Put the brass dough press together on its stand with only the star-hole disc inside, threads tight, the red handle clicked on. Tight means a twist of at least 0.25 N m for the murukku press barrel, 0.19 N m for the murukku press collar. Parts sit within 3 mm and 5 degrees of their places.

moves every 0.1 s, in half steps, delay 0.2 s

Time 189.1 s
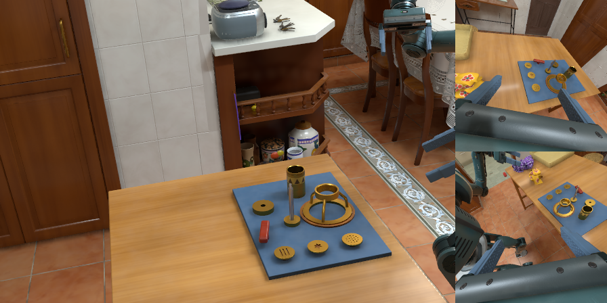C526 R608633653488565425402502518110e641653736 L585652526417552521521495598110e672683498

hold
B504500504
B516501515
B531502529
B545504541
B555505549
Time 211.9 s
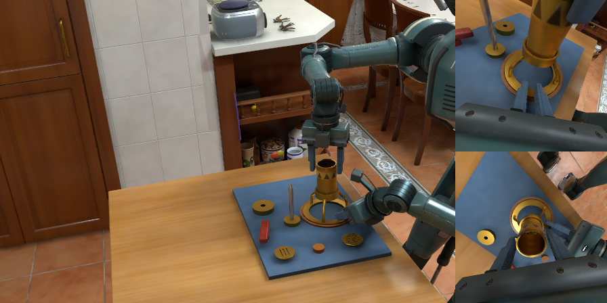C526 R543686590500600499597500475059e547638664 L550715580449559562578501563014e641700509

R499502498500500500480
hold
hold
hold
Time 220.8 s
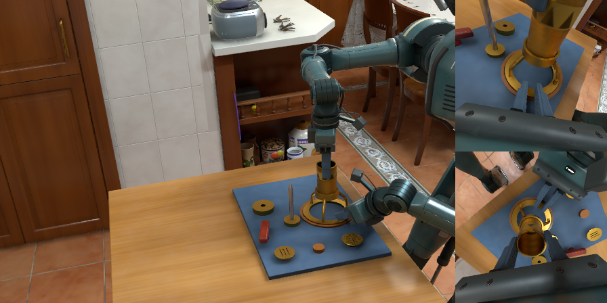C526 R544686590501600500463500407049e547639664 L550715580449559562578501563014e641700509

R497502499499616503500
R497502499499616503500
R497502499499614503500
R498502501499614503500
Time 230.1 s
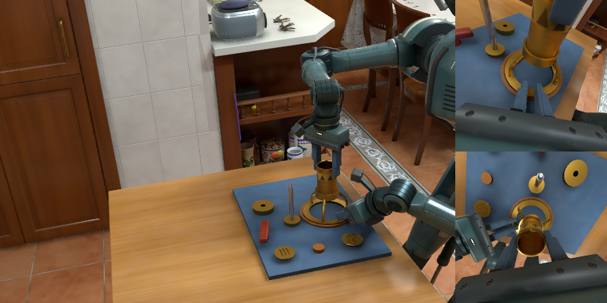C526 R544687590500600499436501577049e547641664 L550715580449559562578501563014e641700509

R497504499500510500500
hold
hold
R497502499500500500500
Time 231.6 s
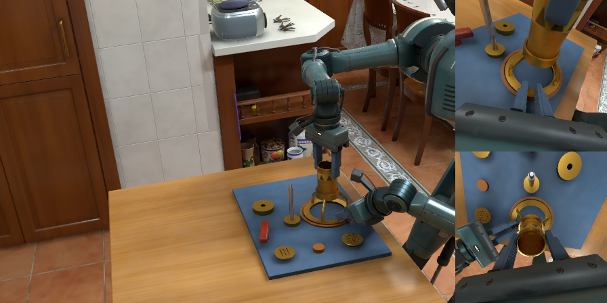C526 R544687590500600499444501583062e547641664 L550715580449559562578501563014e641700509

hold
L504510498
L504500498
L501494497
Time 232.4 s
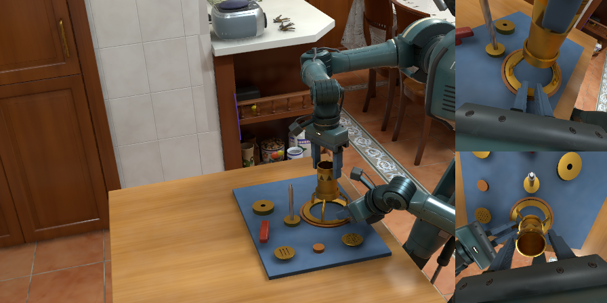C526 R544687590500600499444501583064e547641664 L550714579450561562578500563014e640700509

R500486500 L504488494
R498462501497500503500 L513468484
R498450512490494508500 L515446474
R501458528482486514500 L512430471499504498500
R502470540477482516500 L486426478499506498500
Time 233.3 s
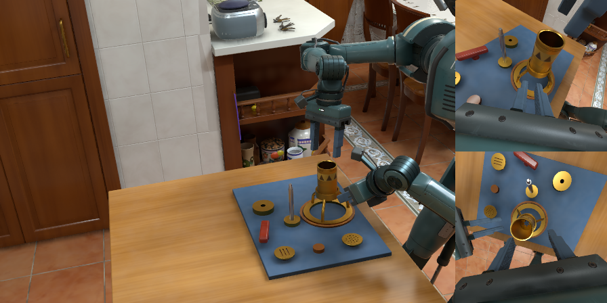C526 R544675600486596477431507572075e550639685 L544693574455562564582500557028e626692504

R505478543475480517500 L414454512498510501500
R504478542475480517500 L418460511498510501500
R504476542475480517500 L425472512500510500500
R505476543475480517500 L445492513500508500500
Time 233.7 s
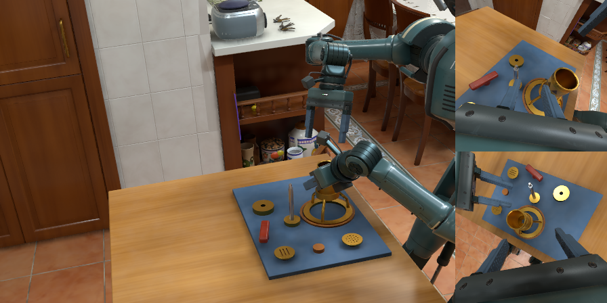C526 R545670608479589460421509561090e558642704 L528685576460562567586500551040e606686510

R506476545475480517500 L471514512
R506476545475480519500 L490520508
R505474543475480519500
R505474543475480517500 L500502500500500500500
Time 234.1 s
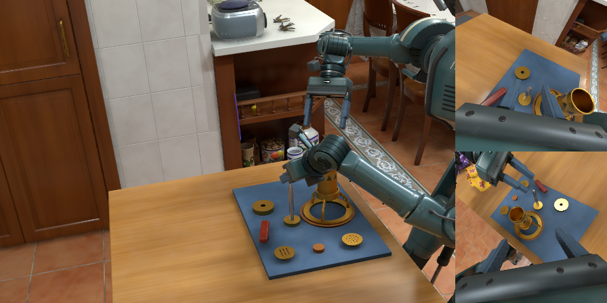C526 R546665617475577441412508547090e574643722 L518684579463562569588500547040e600683514

R506474545475480517500 Le500504506
R506478539477484516500
R504482529482488514500
R501490517490492508500
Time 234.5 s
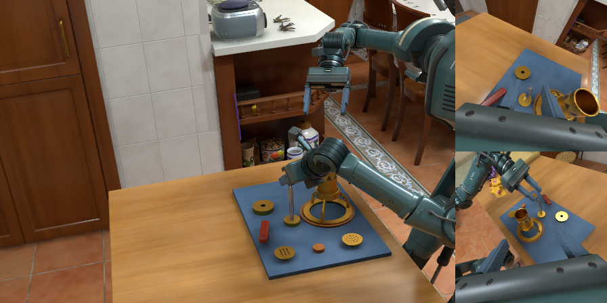C526 R548659627476560424405502532090e593639735 L518685579464562569588500547040e600684515

hold
hold
L498504501
L497516503
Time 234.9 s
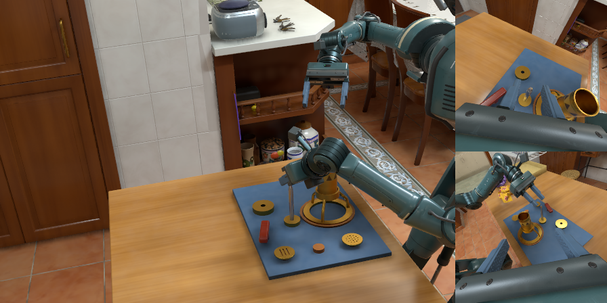C526 R548658629476556421404499528090e598638737 L518685579463562569588500547040e600684515

L497532508
L496538510
L497538512
L498534510
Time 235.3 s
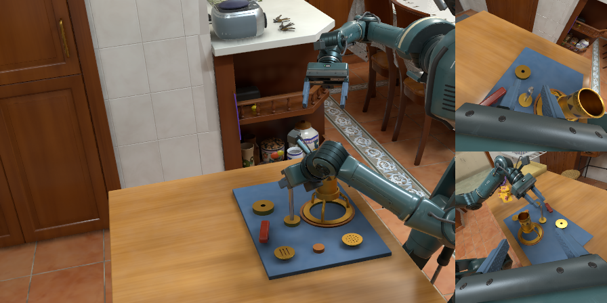C526 R548658629476556421404500528090e598638737 L517690580463562569588500547040e601686516

L497528508
L498516505
hold
hold
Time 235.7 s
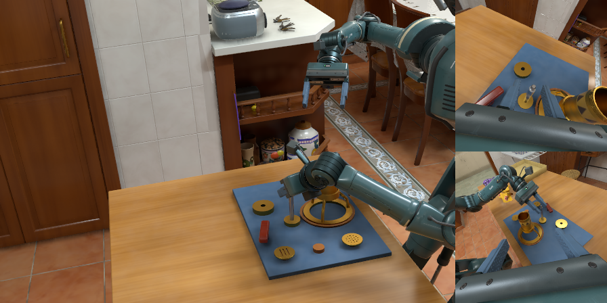C526 R548658629476556421404500528090e598638737 L517696582463562569588500547040e602688517

L500500500500500500460
hold
hold
hold
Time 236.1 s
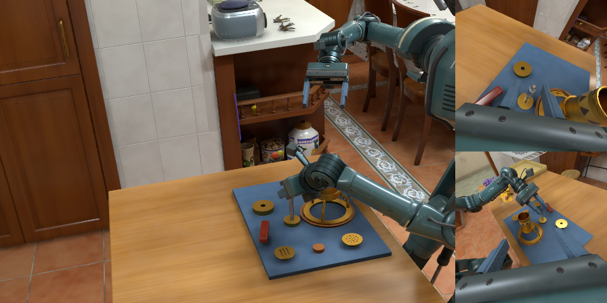C526 R548658629476556421404500528090e598638737 L517696582463562569588500547031e602688517

hold
hold
hold
hold
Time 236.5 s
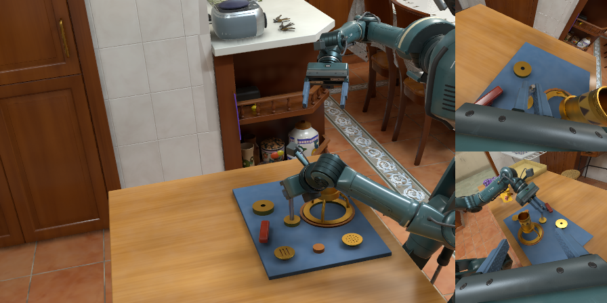C526 R548658629476556421404500528090e598638737 L517696582463562569588500547011e602688517

L499474498500498500500
L502448499500496500500
L508422503501486502500
L515412505501476502500e489486494
L520404507500470500500e484486498
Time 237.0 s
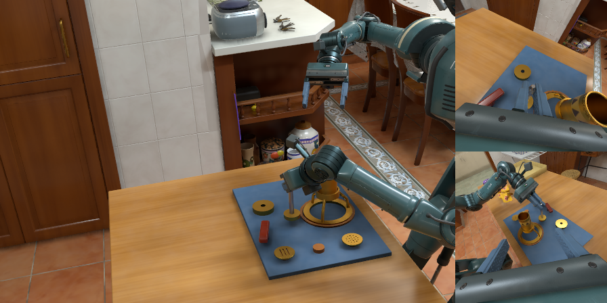C526 R548658629476556421404500528090e598638737 L517687582460563567586500551011e600685516

L521404509500466500500e477480503
L524408510500464500500
L528416510501466502500
L540432513503466501500
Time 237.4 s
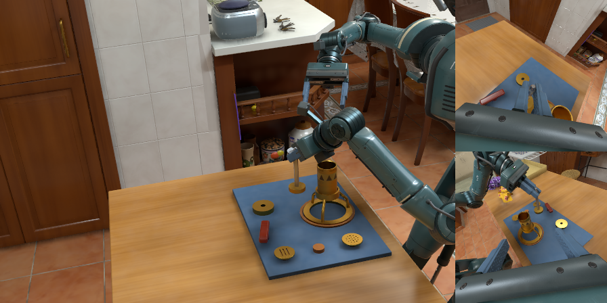C526 R548658629476556421404500528090e598638737 L522667584445563555571500570011e596681516

L552450519502466499500
L561474522500468500500
L564492523500470500500e485494517
L552504519502478499500e490488502
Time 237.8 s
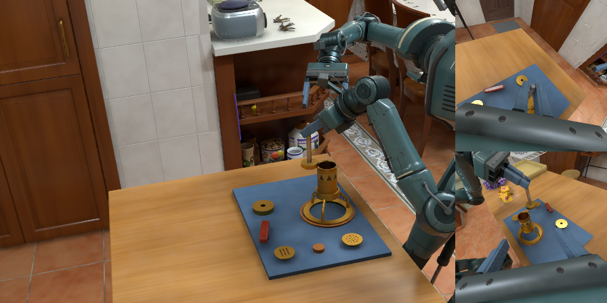C526 R548658629476556421404500528090e598638737 L532656587433562540552501585011e591677519

L533508512502486499500e493482490
L515508505e499488487
L504504500500498500500
hold
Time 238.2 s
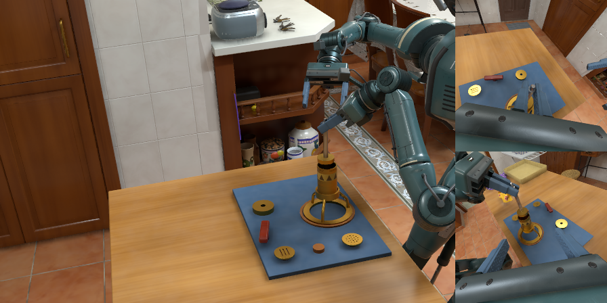C526 R548658629476556421404500528090e598638737 L540657590429562533541500591011e590675519

hold
L501508502e501496497
L502516504497500499500e502494488
L501520502e506494484
L500526500e512500482
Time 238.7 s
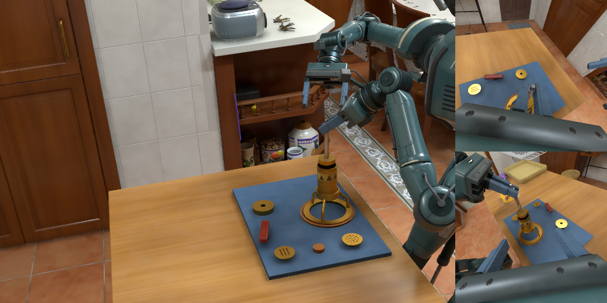C526 R548658629476556421404500528090e598638737 L540659591429562532541500591011e590674518

L500540500e521516483
L502554499e530528483
L503562501
L502562499
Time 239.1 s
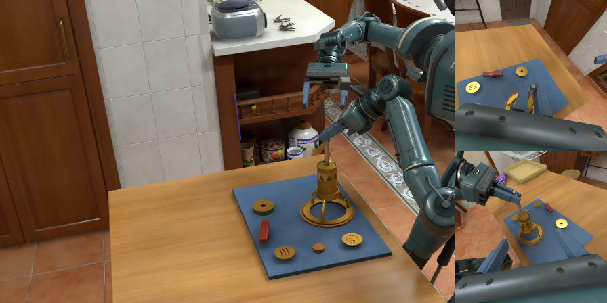C526 R548658629476556421404500528090e598638737 L540666591429563532541501591011e594677514

L500554500
L500540500
L500522500
hold
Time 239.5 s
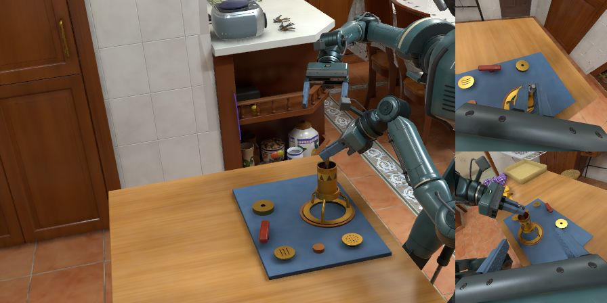C526 R548658629476556421404500528090e598638737 L540678591429563531541501591011e601682512

hold
hold
L500502500500500500513
hold
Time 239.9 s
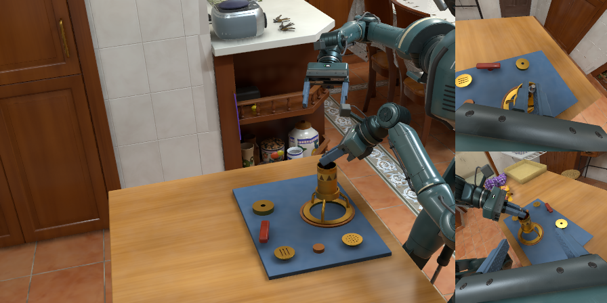C526 R548658629476556421404500528090e598638737 L540680591429562532541501591011e601683512

hold
hold
hold
hold
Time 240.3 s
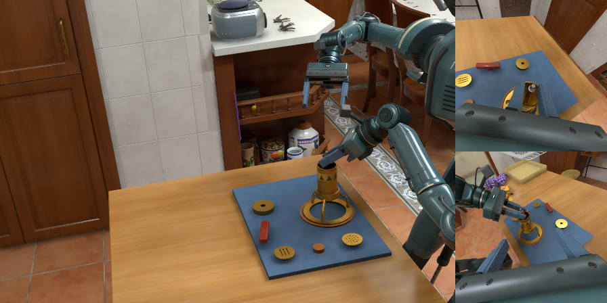C526 R548658629476556421404500528090e598638737 L540680591429562532541501591024e601683512

R485518489509500496492 L500474500
R468538476518502492500 L502448499500502500500
R450556465528502490500 L503424497500508500500
R442566459535502490500 L507414491503514501500
R436572455537504489500 L521426467503522503500
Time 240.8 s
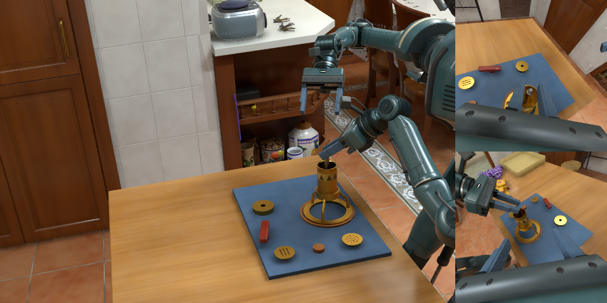C526 R540667624479568430404501529082e585644731 L541668590430562535545501589024e597679512

R436574455538504488500e403516409 L537448443503526503540
R436572455538504488500 L549472425503528503540
R435570458538504488500 L553490419503526503540
R435570460538504488500 L552498417503526503540
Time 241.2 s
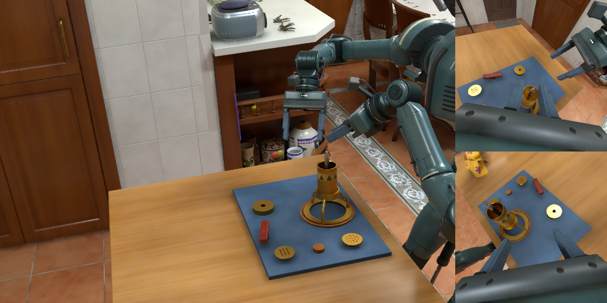C526 R528680616484584449405501532082e564648712 L547658580435560547558500581036e604673500

R435568460538504488500 L550500418503524503540
R434568461538504488500 L547500426503522503536
R434566461538504488500 L543500436503520501500
R436564462535504490500 L530500453503516501500
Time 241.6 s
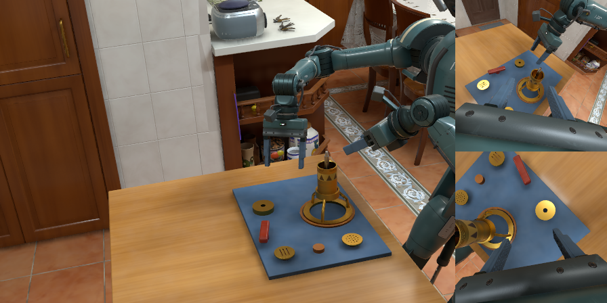C526 R514695607492596474406502535082e552649687 L558658563443557559571500570072e631669484

R442560466532504493500 L521500467501510502500
R460552478524502494500 L510500483500506500500
R478540490514502496500 L504500494500502500500
R491524499
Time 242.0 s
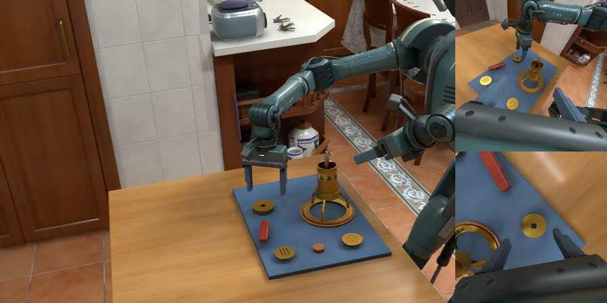C526 R503707600500600497407501537082e548649661 L563658555447556564577500564090e643665480

hold
hold
hold
R499516498
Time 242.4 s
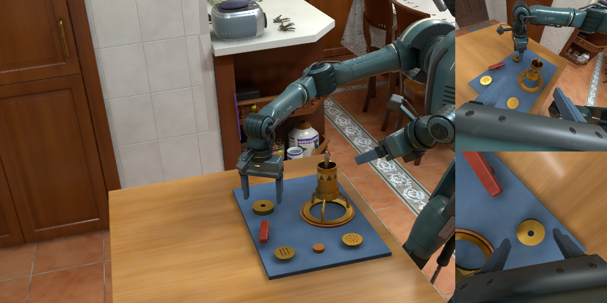C526 R502711600500600499407501537082e549650658 L563658555447556564577500564090e643665480

R498530496
R498534496
R499528498
R500516500
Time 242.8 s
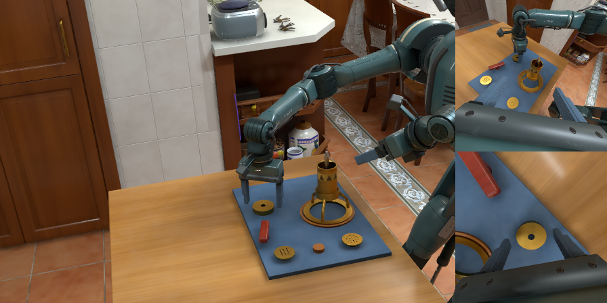C526 R502715599500600499407501538082e549652657 L563658555447556564577500564090e643665480

R500506500
hold
R500500500500500500466
hold
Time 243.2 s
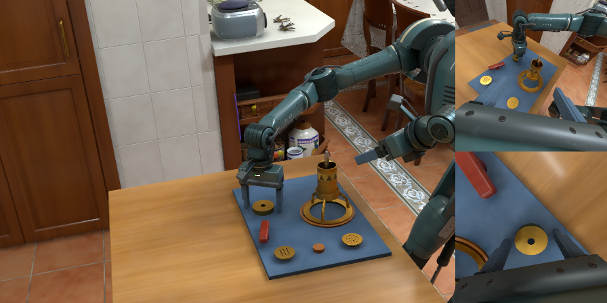C526 R502718599500600499407501538082e549653656 L563658555447556564577500564090e643665480

hold
hold
hold
hold
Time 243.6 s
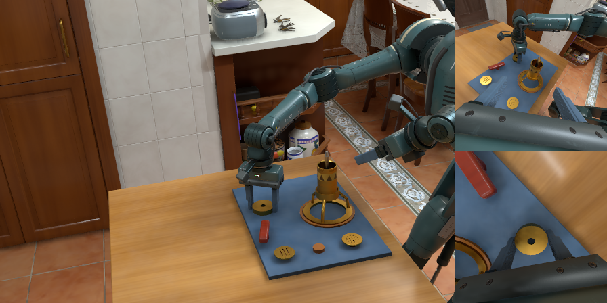C526 R502718599500600499407501538059e549653656 L563658555447556564577500564090e643665480

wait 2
R502474499500498500500
R506448498500494500500
R517430495500484500500
R534426492502474499500
